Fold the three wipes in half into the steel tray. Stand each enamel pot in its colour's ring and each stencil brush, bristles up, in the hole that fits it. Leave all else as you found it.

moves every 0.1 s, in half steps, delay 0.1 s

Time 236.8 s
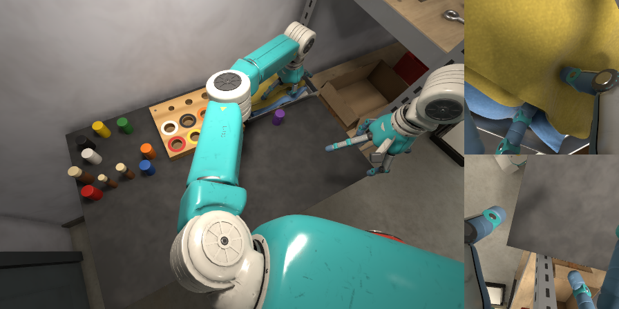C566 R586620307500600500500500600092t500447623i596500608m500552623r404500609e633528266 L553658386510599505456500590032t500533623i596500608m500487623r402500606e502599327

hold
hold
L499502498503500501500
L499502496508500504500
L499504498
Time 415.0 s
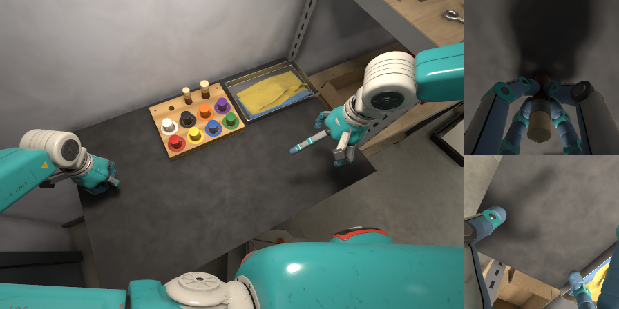C566 R563620312500600500472500596092t500447623i596500608m500552623r404500609e619528286 L418651294500600499405501532013t500512623i513500623m500485624r486500623e419557234

L500474500
L501460497
L502450499
L504440505
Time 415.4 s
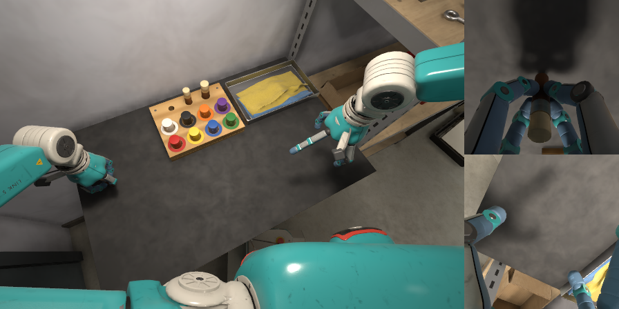C566 R563620312500600500472500596092t500447623i596500608m500552623r404500609e619528286 L418645294500600499405500532013t500512623i513500623m500485624r486500623e421552233

L507436514
L514446527
L521464539
L525482548
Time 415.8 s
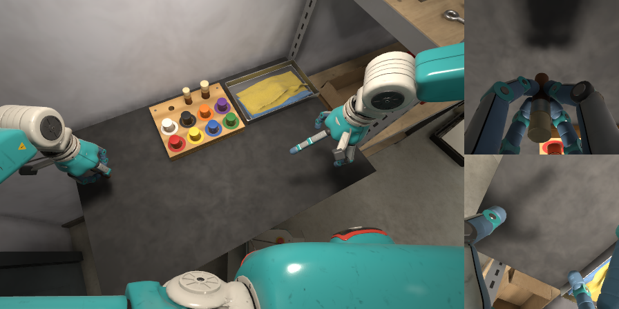C566 R563620312500600500472500596092t500447623i596500608m500552623r404500609e619528286 L420633299500600499405500532013t500512623i513500623m500485624r486500623e421552233

L525492550
L528496553
L532498556
L531498561
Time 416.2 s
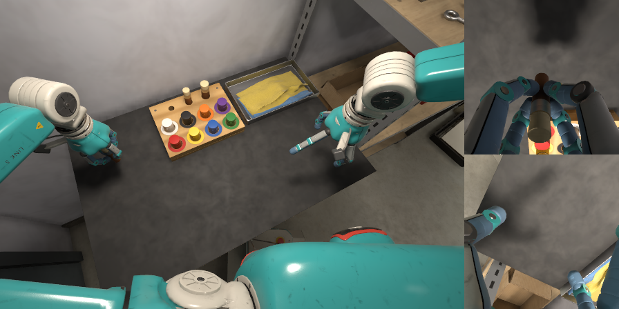C566 R563620312500600500472500596092t500447623i596500608m500552623r404500609e619528286 L427632310500600499405501532013t500512623i513500623m500485624r486500623e415570242

L532498563503500501500
L535498566
L537496565
L535496566
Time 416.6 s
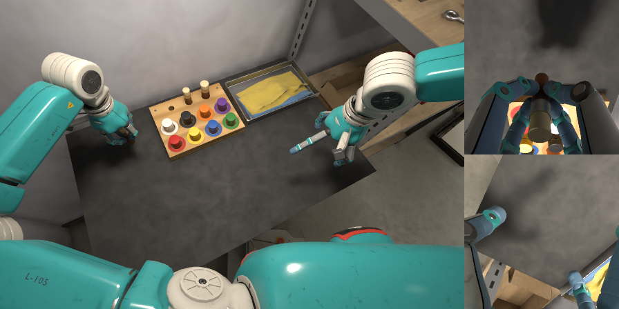C566 R563620312500600500472500596092t500447623i596500608m500552623r404500609e619528286 L434632325500600500405500532013t500512623i513500623m500485624r486500623e417585257

L535498564
L535498564
L534498562
L532498558
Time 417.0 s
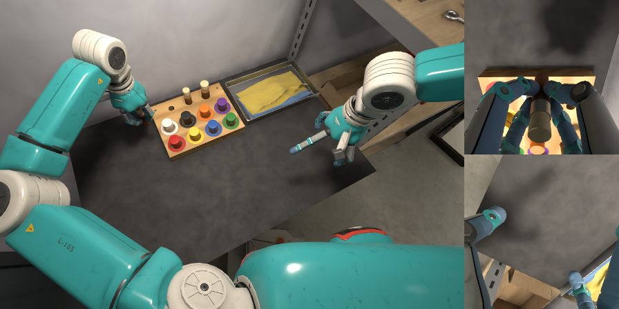C566 R563620312500600500472500596092t500447623i596500608m500552623r404500609e619528286 L442632339500600500405500532013t500512623i513500623m500485624r486500623e424591272

L530498557
L528500552
L526506546
L521520539
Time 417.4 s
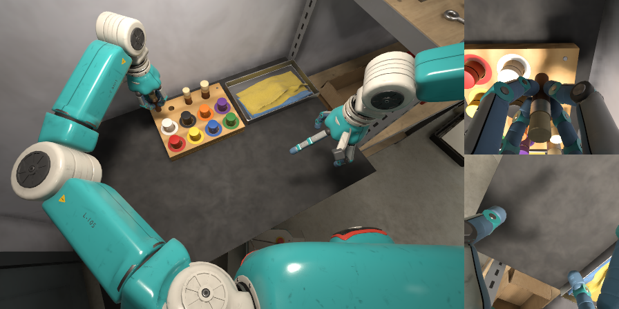C566 R563620312500600500472500596092t500447623i596500608m500552623r404500609e619528286 L448633351500600500405500532013t500512623i513500623m500485624r486500623e433593284

L516532532
L512530521
L509522514
hold
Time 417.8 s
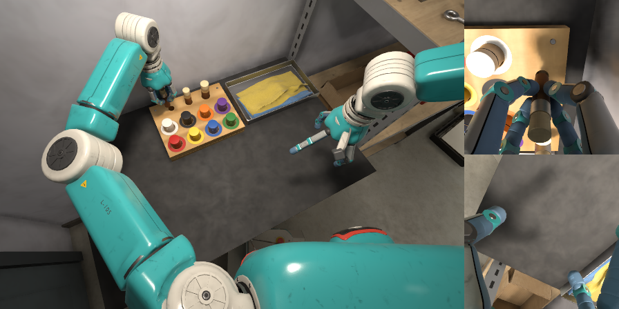C566 R563620312500600500472500596092t500447623i596500608m500552623r404500609e619528286 L451639358500600500405500532013t500512623i513500623m500485624r486500623e438596288

L502500499
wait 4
L499496498
hold
L499496498
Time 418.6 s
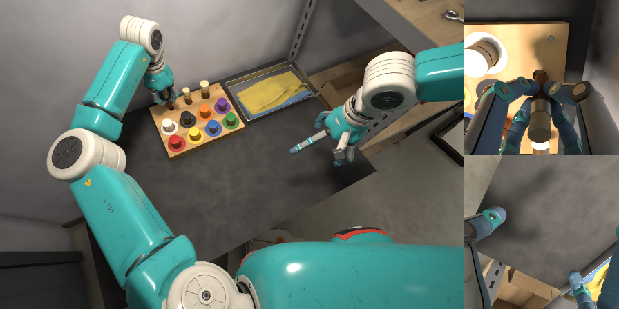C566 R563620312500600500472500596092t500447623i596500608m500552623r404500609e619528286 L452640358500600500405500532013t500512623i513500623m500485624r486500623e438596288

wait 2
L501498497r509500495
L503504497
L503506497
L503506497
L501506497
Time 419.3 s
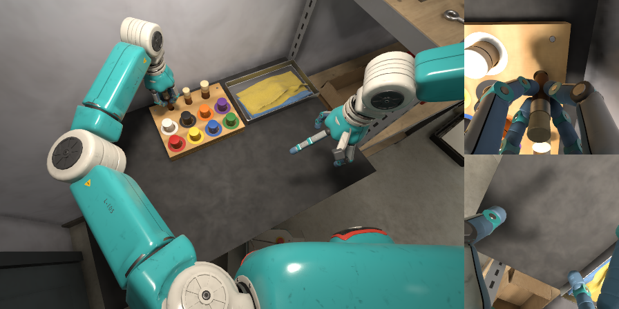C566 R563620312500600500472500596092t500447623i596500608m500552623r404500609e619528286 L452642358500600500405500532013t500512623i513500623m500485624r486500622e438597288

L501504497
L500502500
L500502500
L501502497
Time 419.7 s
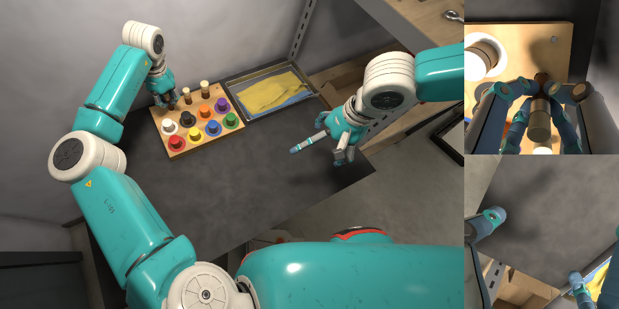C566 R563620312500600500472500596092t500447623i596500608m500552623r404500609e619528286 L452643358500600500405500532013t500512623i513500623m500485624r486500622e438597288

L501502497
L499502498
L499504498
L499504498
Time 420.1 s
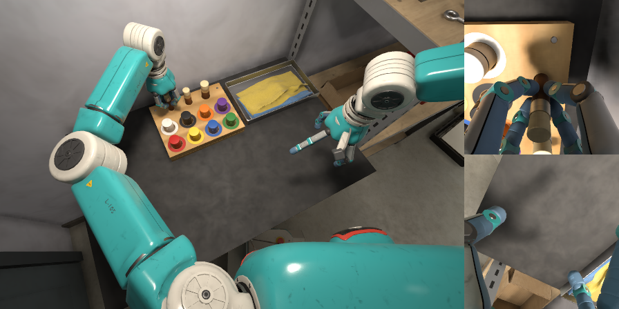C566 R563620312500600500472500596092t500447623i596500608m500552623r404500609e619528286 L452644358500600500405500532013t500512623i513500623m500485624r486500622e438598288

L499504498
L501506497
L502506499
L500504500
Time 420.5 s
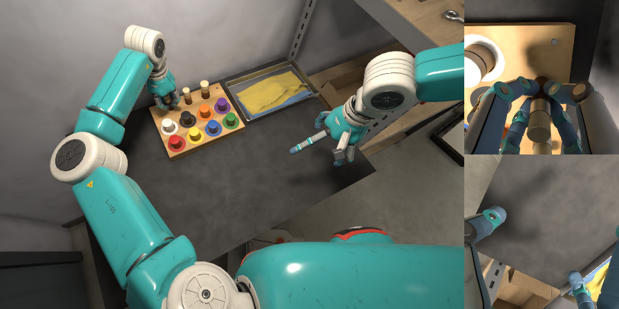C566 R563620312500600500472500596092t500447623i596500608m500552623r404500609e619528286 L452646358500600500405500532013t500512623i513500623m500485624r486500622e438599288

L499504498
L501504497
L501504497
L499502498
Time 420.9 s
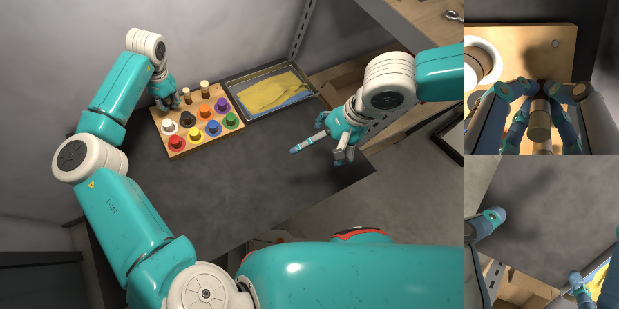C566 R563620312500600500472500596092t500447623i596500608m500552623r404500609e619528286 L452648358500600500405500532013t500512623i513500623m500485624r486500622e438599288

L499502498
hold
L502500499
L500500500
